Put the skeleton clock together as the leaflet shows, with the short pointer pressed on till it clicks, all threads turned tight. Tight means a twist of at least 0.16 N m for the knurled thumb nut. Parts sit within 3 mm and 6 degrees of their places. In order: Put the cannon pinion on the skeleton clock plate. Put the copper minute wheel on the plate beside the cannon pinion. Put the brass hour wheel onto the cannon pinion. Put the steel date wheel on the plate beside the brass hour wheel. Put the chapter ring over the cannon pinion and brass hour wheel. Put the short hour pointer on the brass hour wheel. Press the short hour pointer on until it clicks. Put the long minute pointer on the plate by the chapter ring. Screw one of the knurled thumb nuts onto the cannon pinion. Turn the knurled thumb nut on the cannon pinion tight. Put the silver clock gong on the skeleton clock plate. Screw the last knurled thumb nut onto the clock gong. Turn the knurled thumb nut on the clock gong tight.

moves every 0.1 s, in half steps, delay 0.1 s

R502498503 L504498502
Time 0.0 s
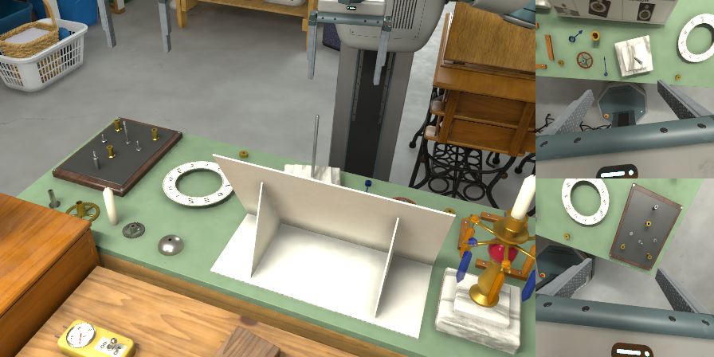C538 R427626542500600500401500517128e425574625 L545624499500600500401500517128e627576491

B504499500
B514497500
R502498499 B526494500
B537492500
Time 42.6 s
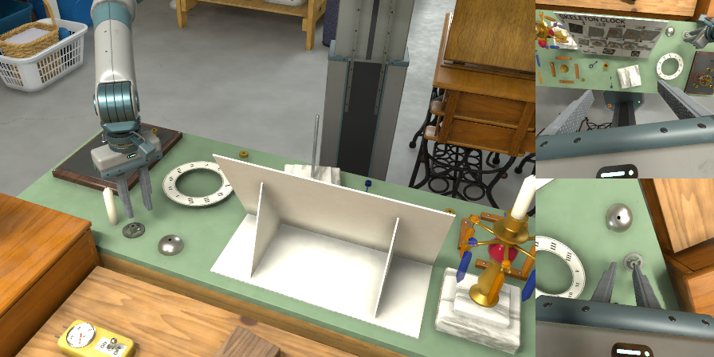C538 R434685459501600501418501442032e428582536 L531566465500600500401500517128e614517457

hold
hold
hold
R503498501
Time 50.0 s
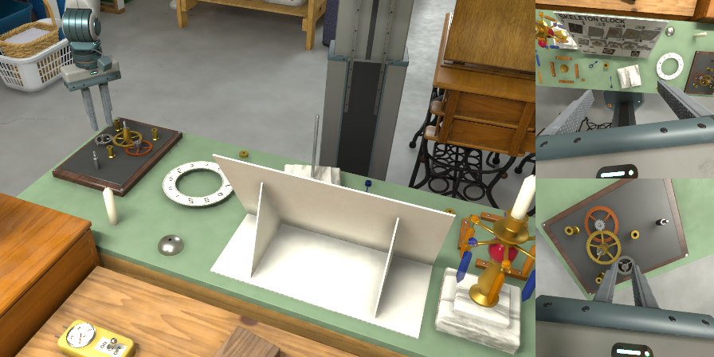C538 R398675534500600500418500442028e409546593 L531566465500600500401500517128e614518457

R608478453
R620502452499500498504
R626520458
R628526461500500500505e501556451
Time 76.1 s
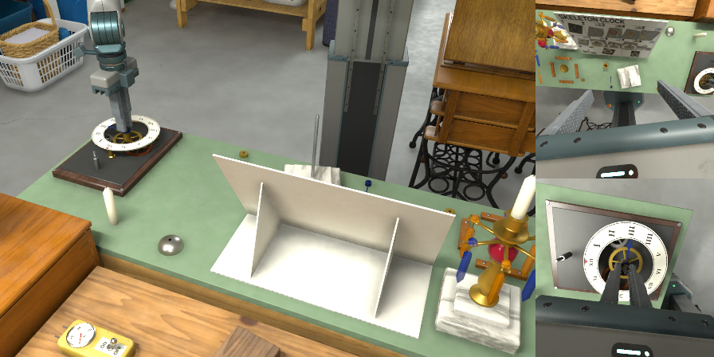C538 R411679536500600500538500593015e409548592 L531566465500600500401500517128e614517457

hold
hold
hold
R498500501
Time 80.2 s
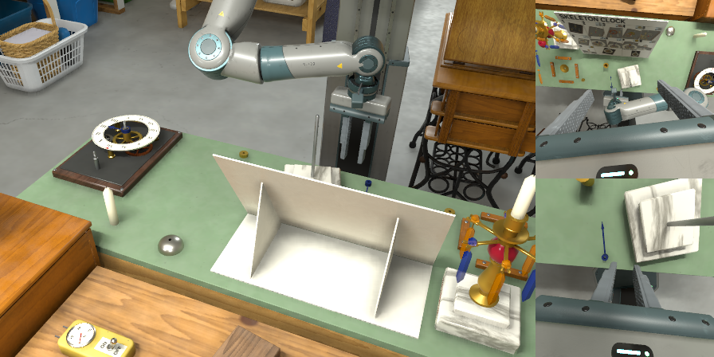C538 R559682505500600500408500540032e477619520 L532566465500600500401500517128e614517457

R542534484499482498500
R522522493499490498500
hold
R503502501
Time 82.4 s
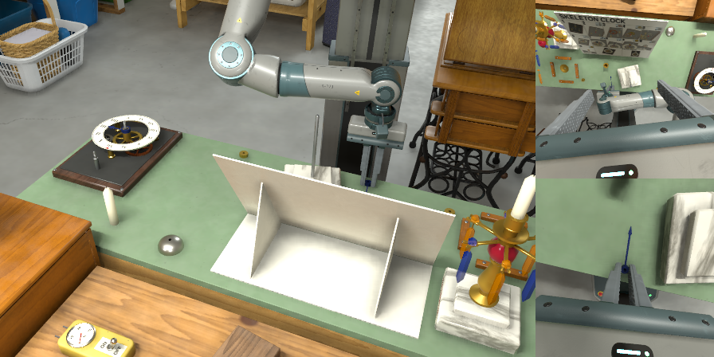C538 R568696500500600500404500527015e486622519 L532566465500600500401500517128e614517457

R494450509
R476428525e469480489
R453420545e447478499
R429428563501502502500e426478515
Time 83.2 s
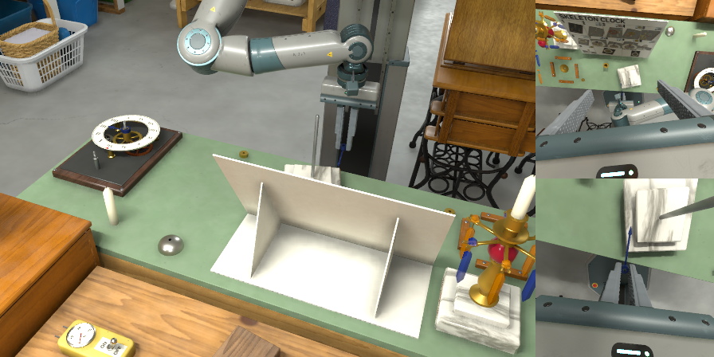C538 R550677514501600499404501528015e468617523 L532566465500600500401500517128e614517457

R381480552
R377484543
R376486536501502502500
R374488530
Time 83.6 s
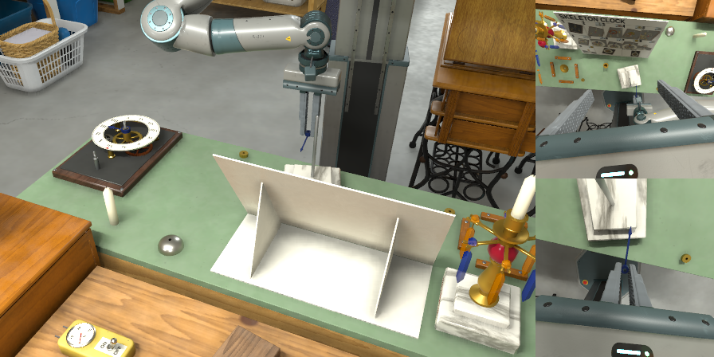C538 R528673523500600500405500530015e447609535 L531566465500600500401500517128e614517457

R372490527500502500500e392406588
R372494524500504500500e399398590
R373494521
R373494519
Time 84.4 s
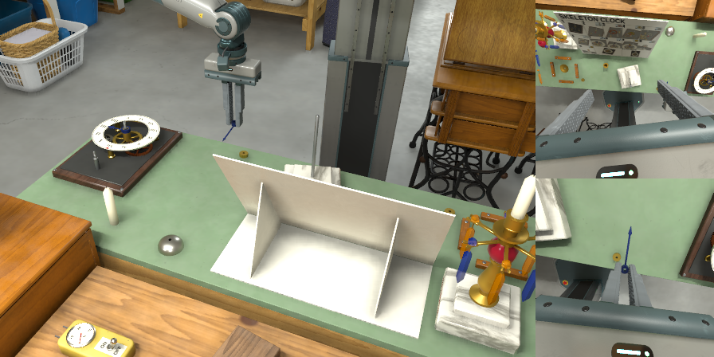C538 R481671530500600501406500533014e415574568 L531566465500600500401500517128e614517457

R370496514498504501500
R372494513
R372492513
R372492513500502500500
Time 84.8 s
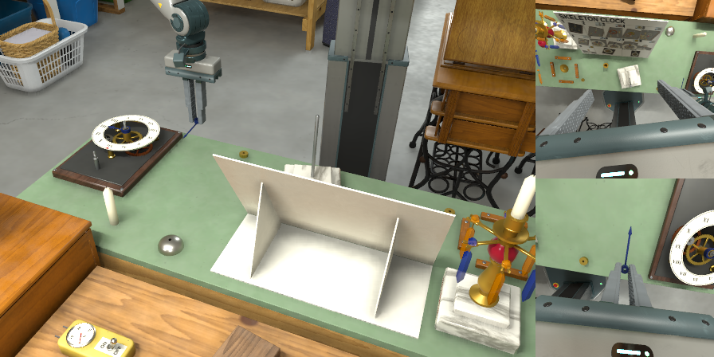C538 R457671532500600500406500534014e410558583 L531566465500600500401500517128e614517457

R370492514
R369492512498504501500
R372492513
R378494511499504503500
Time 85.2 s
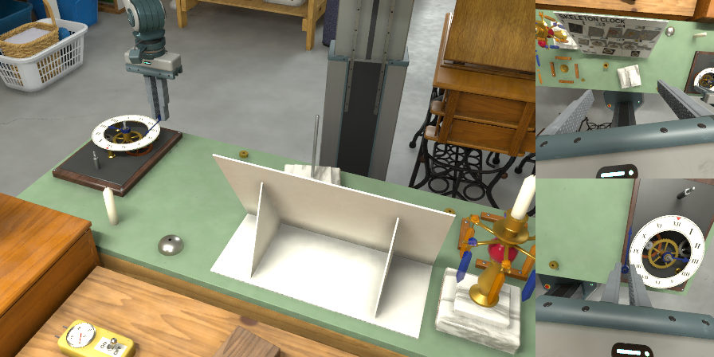C538 R430670535500600500407501536014e409544594 L531566465500600500401500517128e614517457

R390498510
R413504509501504502500
R439510506
R469508504
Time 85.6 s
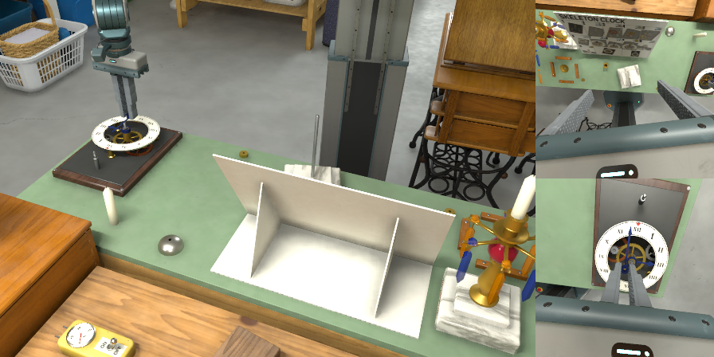C538 R414671536500600500407500538014e409542595 L531566465500600500401500517128e614517457

hold
hold
hold
hold
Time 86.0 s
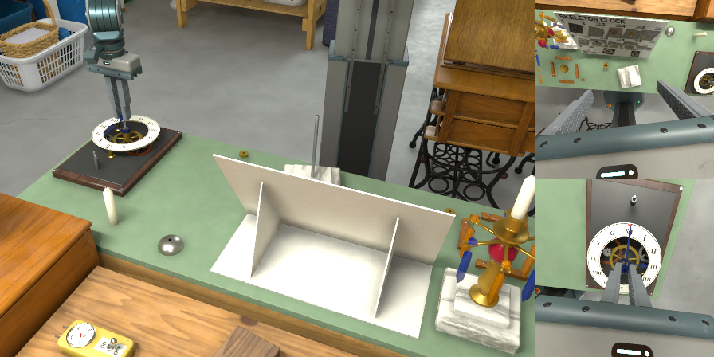C538 R411672536500600500408500538014e409542595 L531566465500600500401500517128e614517457

hold
hold
R504496502
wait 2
R503498501
R503498501
hold
R503500501
R503504501
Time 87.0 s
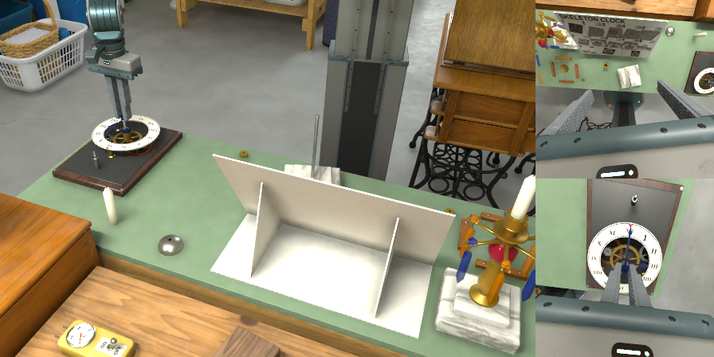C538 R412671536500600500408500538014e409542595 L531566465500600500401500517128e614517457

R502508503500502500500
R502510503
R502512503
R501512502
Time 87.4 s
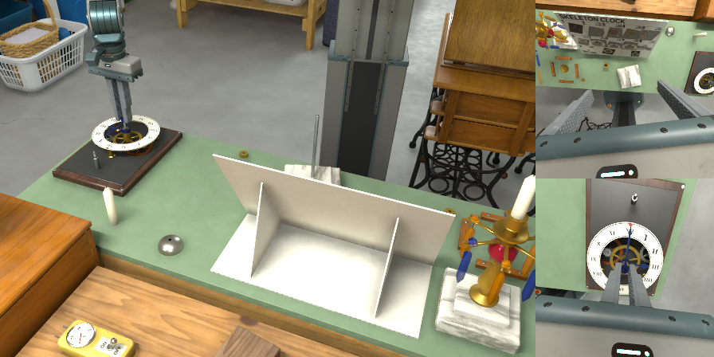C538 R412673536500600500408500539014e409543594 L531566465500600500401500517128e614517457

R503512501
R503512501
R503512501
R504512502
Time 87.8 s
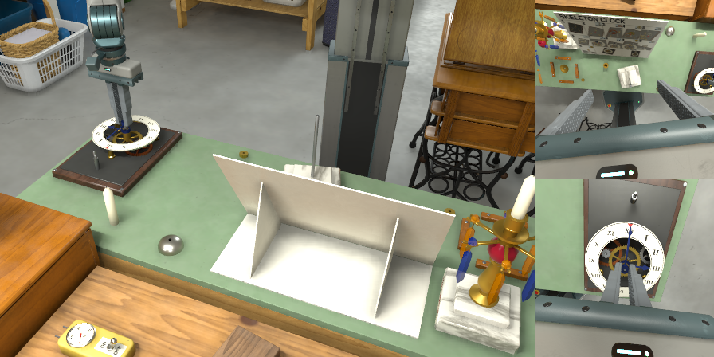C538 R411676536500600500408500539014e409545593 L531566465500600500401500517128e614517457

R504510502
R503508501
R503504501
R503502501
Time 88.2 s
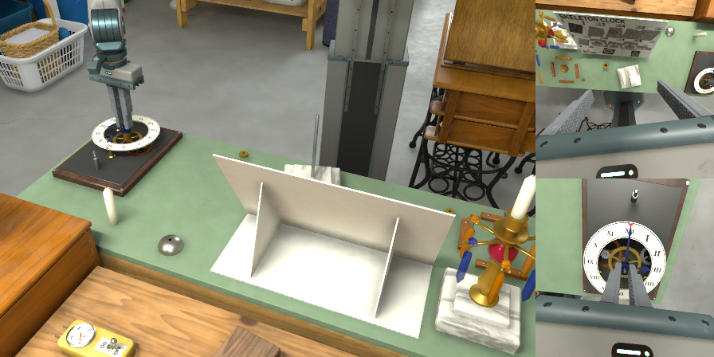C538 R411678536500600500408500539014e409546593 L531566465500600500401500517128e614517457

hold
hold
R503500501500500500514
hold
hold
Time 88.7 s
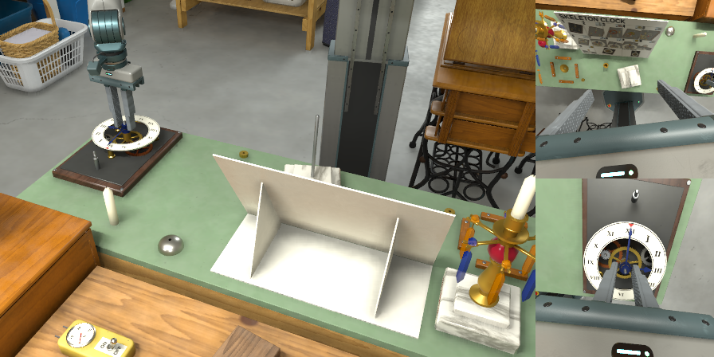C538 R412679536500600500408500539028e409547592 L531566465500600500401500517128e614517457

R502496503
hold
hold
hold
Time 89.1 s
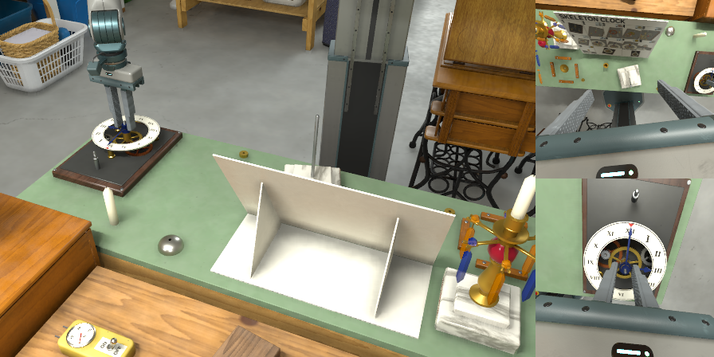C538 R412679536500600500408500539028e409547592 L531566465500600500401500517128e614517457

hold
R504476499
R510454501500496500500
R533440500498490501500
R565446498499482498503
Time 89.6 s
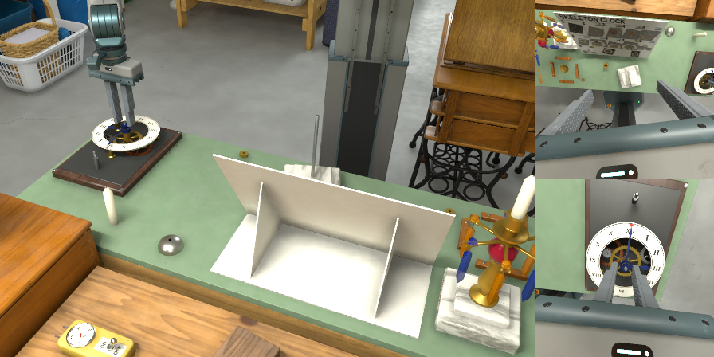C538 R412674536500600500407500538028e409545594 L531566465500600500401500517128e614517457

R598468496500476500500
R617494492500474500506
R629516492500474500500
R629528489499478498500
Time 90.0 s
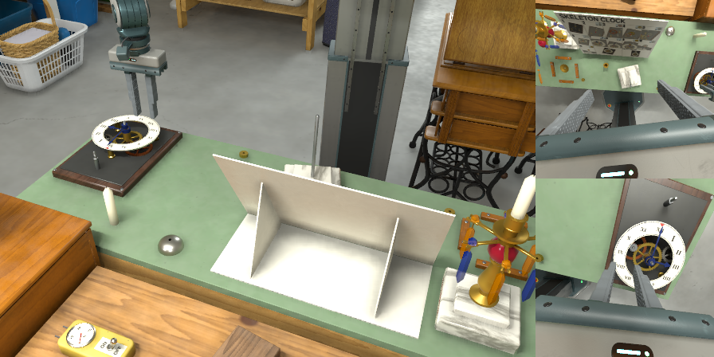C538 R429669535499600500403499524034e409543595 L532566465500600500401500517128e614517457

R628534490500480500500e500564445
R628534490500482500505e504572437
R629534489500482500500
R632534492502484499500
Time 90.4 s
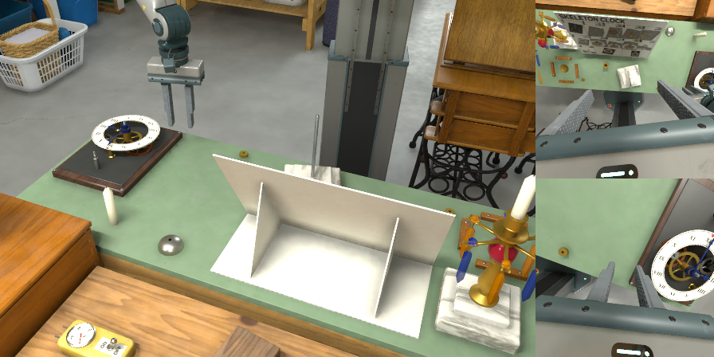C538 R452675533500600500401500512039e409554586 L531566465500600500401500517128e614517457

R630534491500482500500
R628532490500480500500
R622532492499480498500
R611532494499482498500
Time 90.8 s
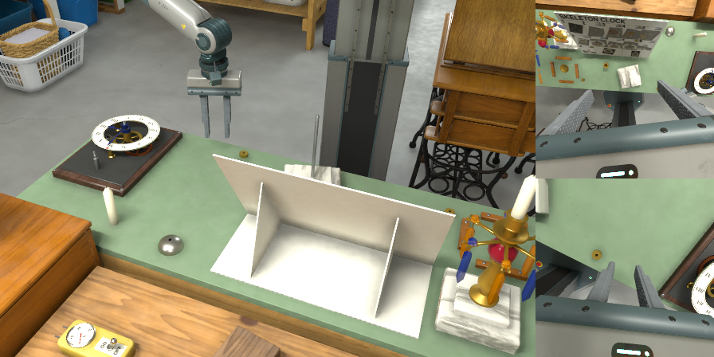C538 R475682531500600500400500500039e413571573 L531566465500600500401500517128e614517457

R584532497500486500500
R558530498500490500500
R529520500
hold
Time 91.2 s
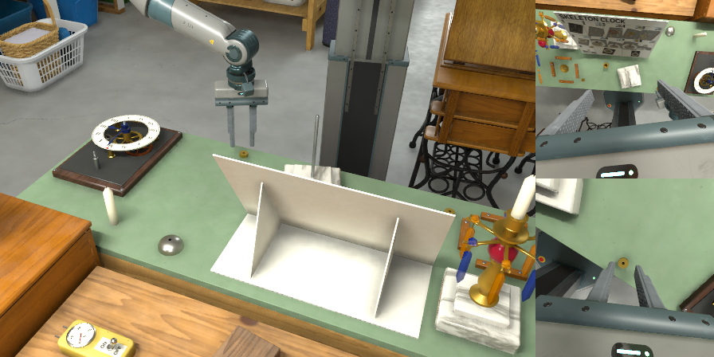C538 R489688530500600500400500492039e420585564 L531566465500600500401500517128e614517457

hold
R503498501
hold
R503500501
R500512500
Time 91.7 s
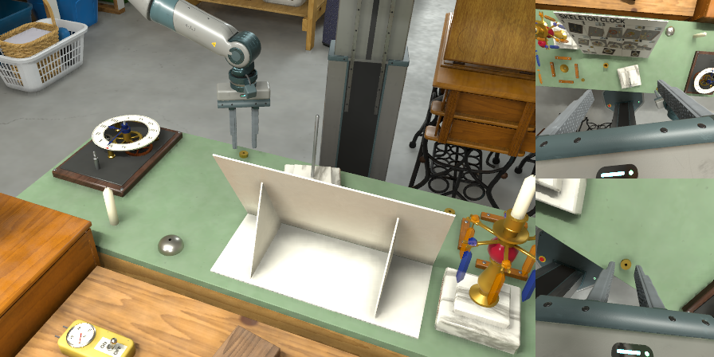C538 R490689530500600500400500491039e420586564 L531566465500600500401500517128e614517457

R499524498
R499530498
R500528500
R501522502
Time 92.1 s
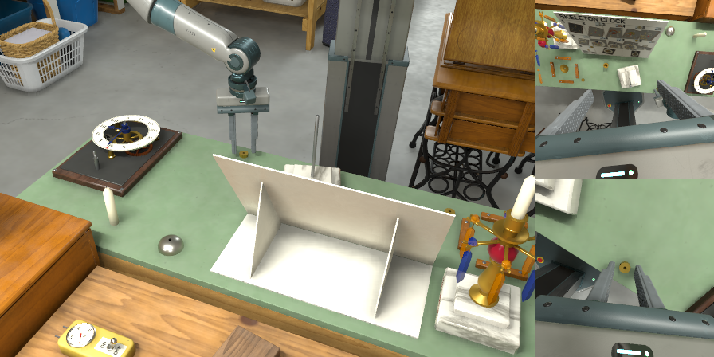C538 R489693529500600500400500491039e421588563 L531566465500600500401500517128e614517457

R504514502
hold
hold
hold
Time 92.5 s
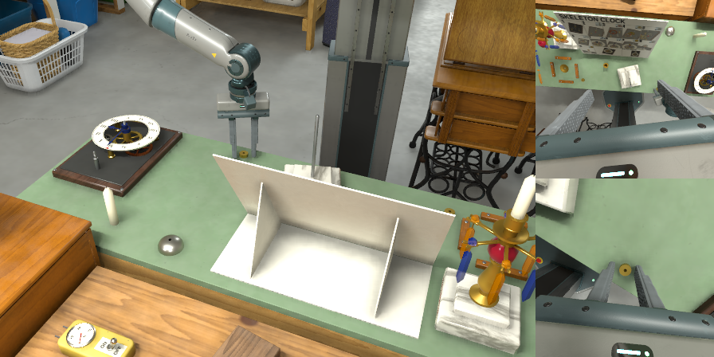C538 R490696529500600500400500491039e422589563 L531566465500600500401500517128e614517457

R501498502500498500461
hold
hold
hold
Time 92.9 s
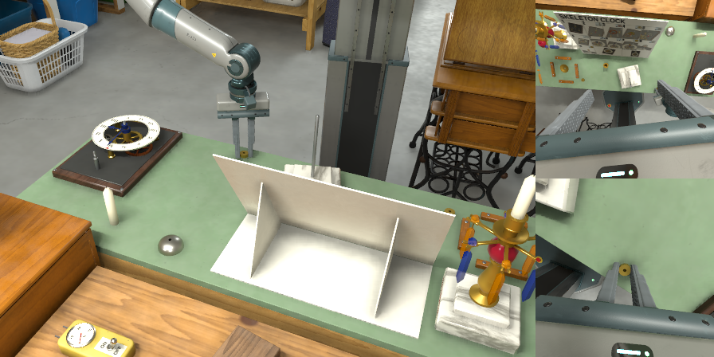C538 R489696529500600500400500490022e422589563 L531566465500600500401500517128e614517457

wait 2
R494486502500490500500e493484493
R482472502500478500500
R453456505500458500500
R425446509500440500500
R398442509500428500500
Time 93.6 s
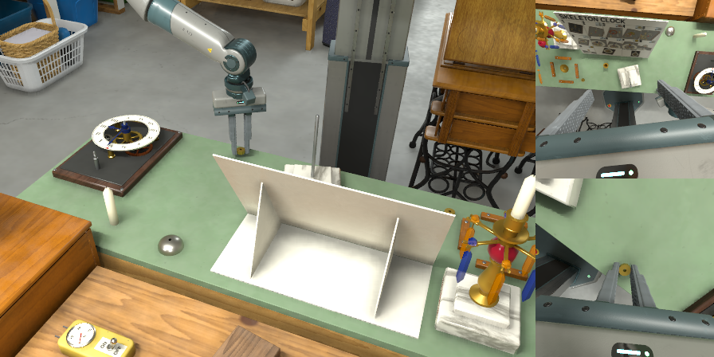C538 R486692530500600500402500478022e419584564 L531566465500600500401500517128e614517457

R386444513500424500500
R381450511500424500500
R377454514498424501500
R375460513499424503500
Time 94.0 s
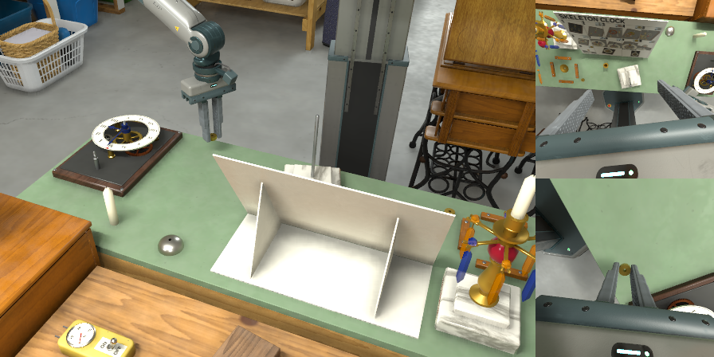C538 R466682531501600500422501437022e411566574 L531566465500600500401500517128e614517457

R375466513499424503500
R375470513501424502500
R376470512500426500500
R377470514498426501500
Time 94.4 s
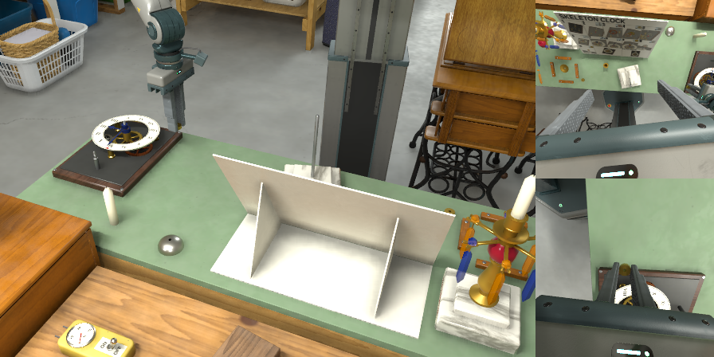C538 R443676533500600500460500408022e409552586 L531566465500600500401500517128e614517457

R379470513498426501500
R390474510498428501500
R406482509498432501500
R433494508499442503500
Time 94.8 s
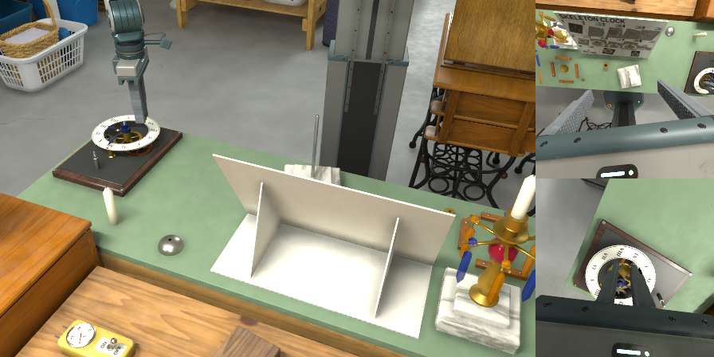C538 R419671536500600500509500400022e409543596 L531566465500600500401500517128e614517457

R462502504499456503500
R485504503501474502500
hold
R501500502500496500500
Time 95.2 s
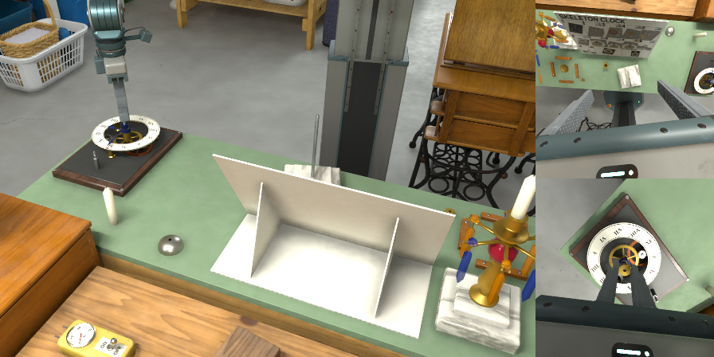C538 R412671536500600500533500406022e409543596 L531566465500600500401500517128e614518457

hold
hold
hold
R503500501
R501506502
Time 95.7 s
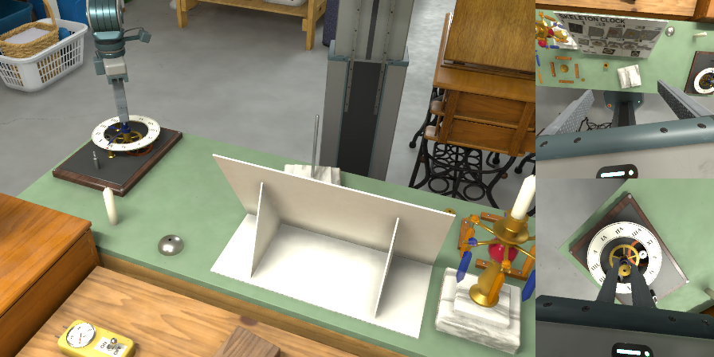C538 R411672536500600500535500406022e409543596 L531566465500600500401500517128e614518457

R502510503
R502510503
R501510502
R501508502
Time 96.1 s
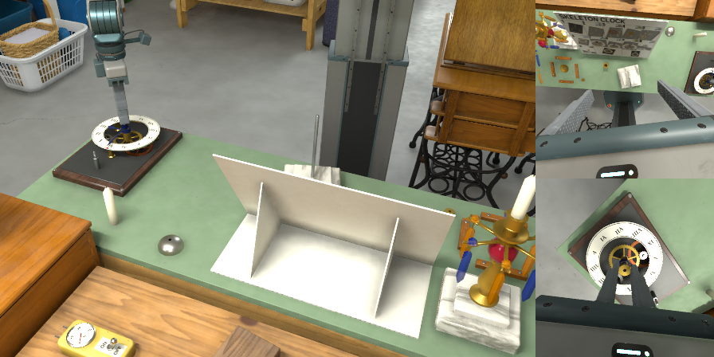C538 R412673536500600500535500406022e409544595 L531566465500600500401500517128e614517457

hold
R503500501
hold
hold
R503500501500542500500
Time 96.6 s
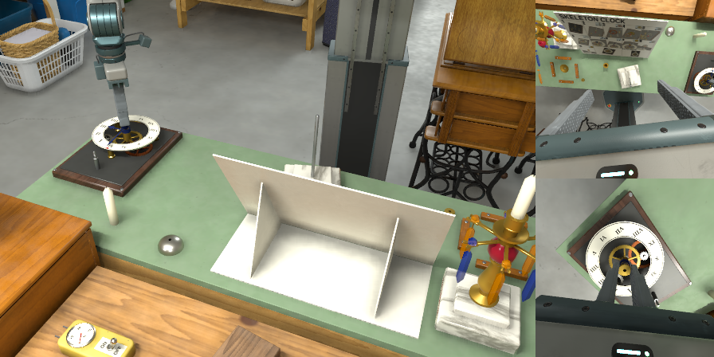C538 R411675536500600500535500406022e409544594 L531566465500600500401500517128e614517457

R503500501500586500500
R503500501500616500500
R503500501500622500500
R503500501500624500500
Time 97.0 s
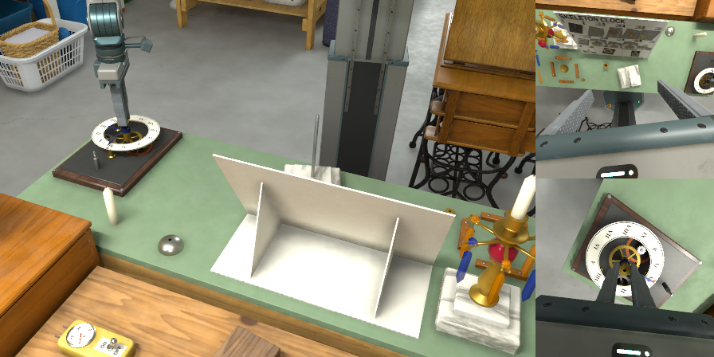C538 R411675536500600500494500400022e409544594 L531566465500600500401500517128e614518457

R503500501500626500500
R503500501500626500500
R503500501500624500500
R503500501500624500500
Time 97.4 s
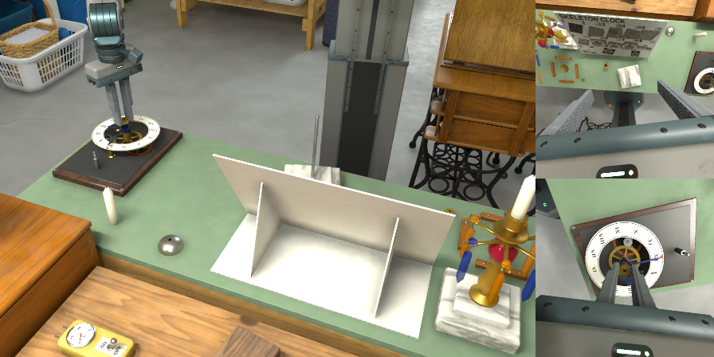C538 R411675536500600500426500433022e409544594 L531566465500600500401500517128e614518457

R503500501500624500500
R503500501500626500500
R503500501500626500500
R503500501500626500500
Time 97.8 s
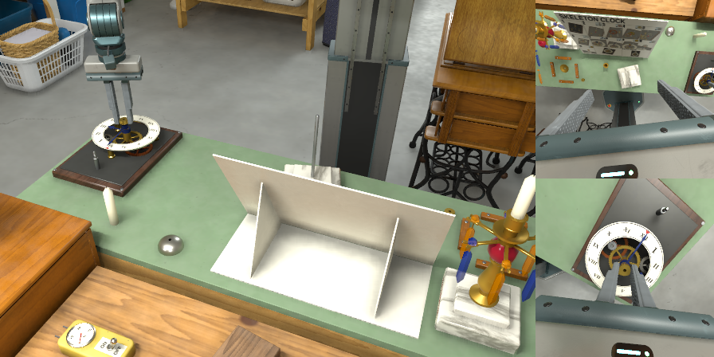C538 R411675536500600500400500503022e409544594 L531566465500600500401500517128e614518457

R503500501500624500500
R503500501500624500500
R503500501500624500500
R503500501500626500500
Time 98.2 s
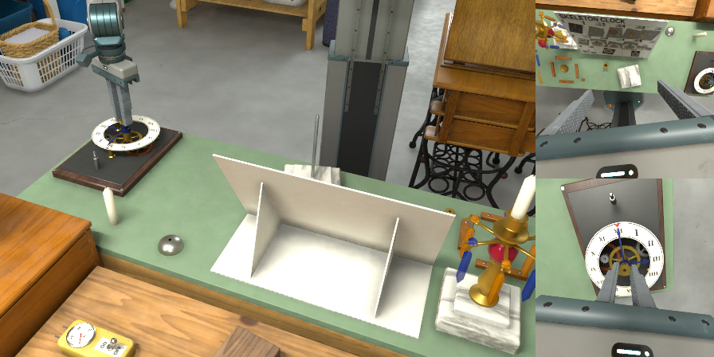C538 R411675536500600500431500572022e409544594 L531566465500600500401500517128e614518457

R503500501500626500500
R503500501500624500500
R503500501500624500500
R503500501500624500500
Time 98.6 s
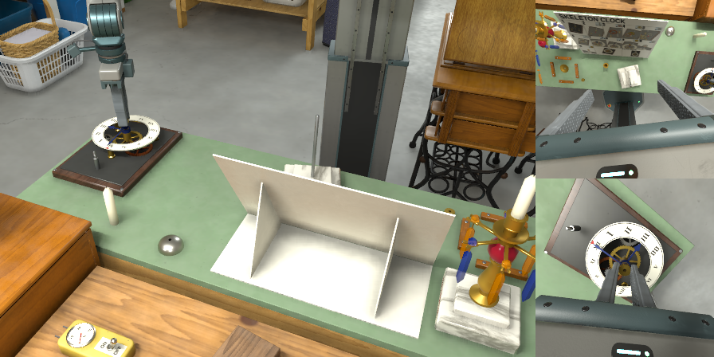C538 R411675536500600500501500600022e409544594 L531566465500600500401500517128e614518457

R503500501500626500500
R503500501500626500500
R503500501500618500500
R503500501500582500500
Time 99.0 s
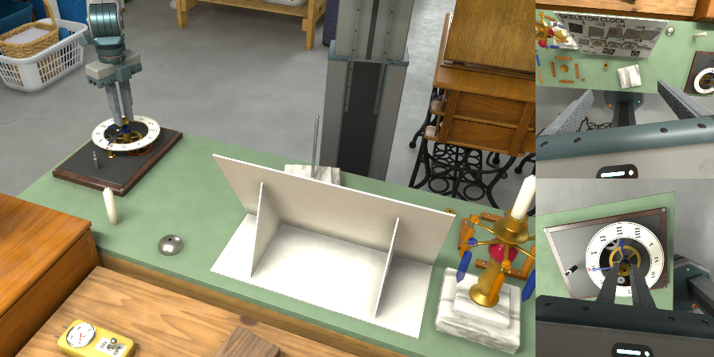C538 R411675536500600500571500571022e409544594 L531566465500600500401500517128e614518457

hold
hold
hold
R503500501500502500500
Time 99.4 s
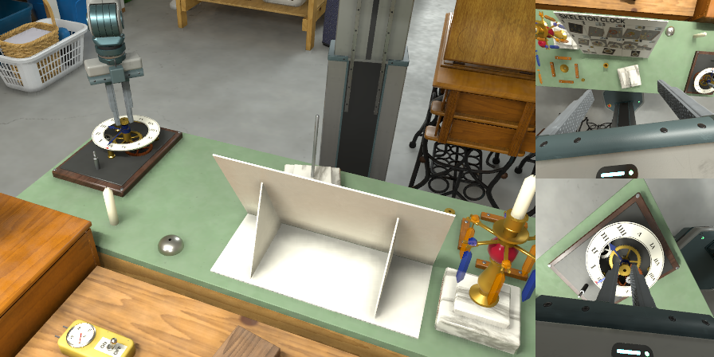C538 R411675536500600500591500542022e409544594 L531566465500600500401500517128e614518457

hold
hold
R503498501
hold
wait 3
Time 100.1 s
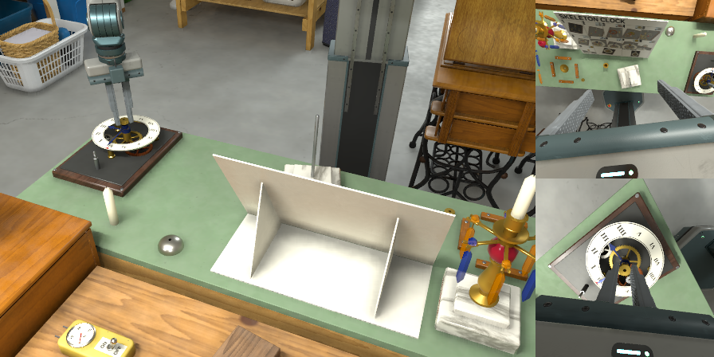C538 R411675536500600500591500541022e409544594 L531566465500600500401500517128e614518457

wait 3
R503498501500492500512
R503498501500456500500
R503500501500414500500
R502500503500384500500
R502500503500372500500
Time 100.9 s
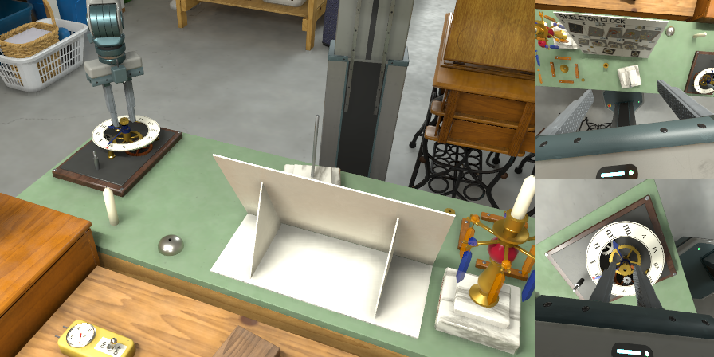C538 R411675536500600500579500561034e409545594 L531566465500600500401500517128e614518457

R502498503500368500500
R503496501500366500500
R503496501500366500500
R503498501500366500500
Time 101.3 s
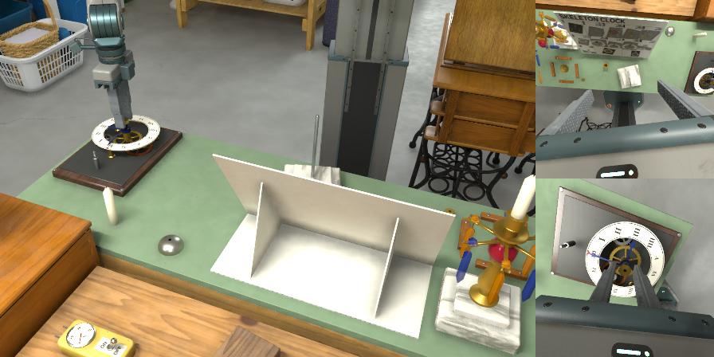C538 R411675536500600500510500600034e409545594 L531566465500600500401500517128e614517457

R501498502500368500500
R501498502500368500500
R501498502500368500500
R502498503500366500500
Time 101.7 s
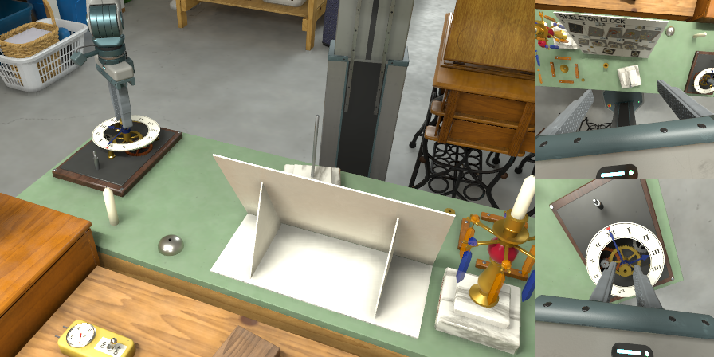C538 R411675536500600500433500574034e409545594 L531566465500600500401500517128e614517457

R504498502500366500500
R503498501498366501500
R503496501498368501500
R501496502498368501500
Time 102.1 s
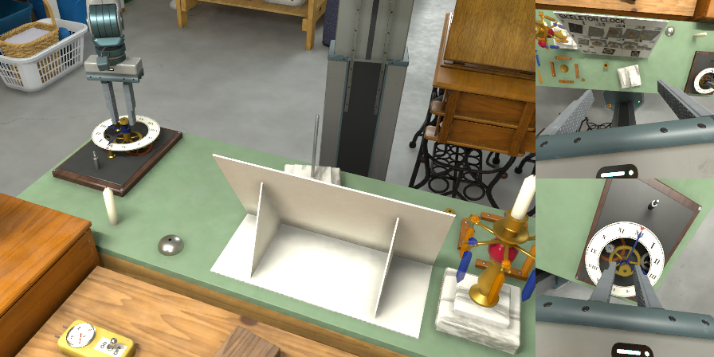C538 R411675536500600500400500500034e409545594 L531566465500600500401500517128e614517457

R501496502500368500500
R502498503500366500500
R504498502500366500500
R503498501500366500500
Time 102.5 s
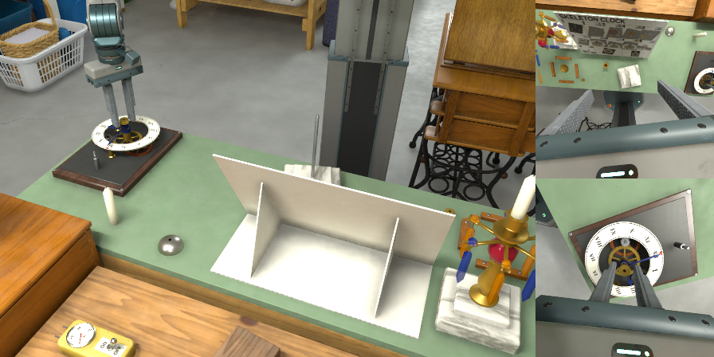C538 R411675536500600500433500426034e409544594 L531566465500600500401500517128e614517457

R503498501498368501500
R501498502498368501500
R502498503500368500500
R501496502500366500500
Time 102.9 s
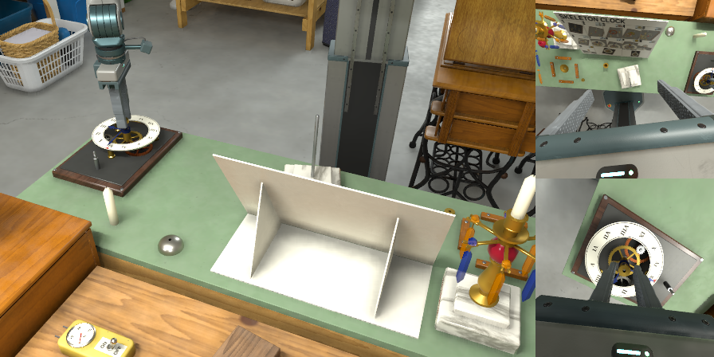C538 R411675536500600500509500400034e409544594 L531566465500600500401500517128e614517457

R503496501500366500500
R503498501498366501500
R503498501500368500500
R504498502500378500483
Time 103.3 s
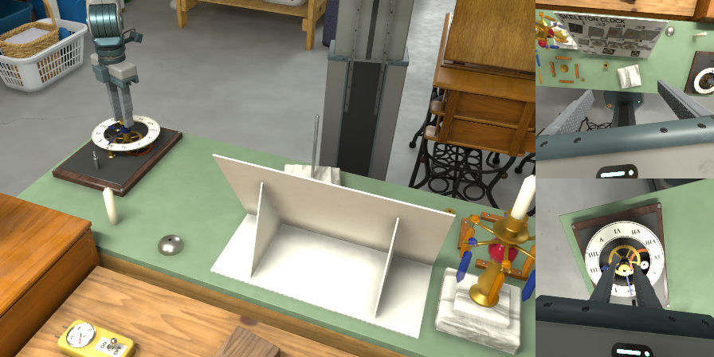C538 R411675536500600500580500440034e409545594 L531566465500600500401500517128e614517457

R504498502500450500500
R502498503500538500500
R504498502500604500500
R504498502500630500500
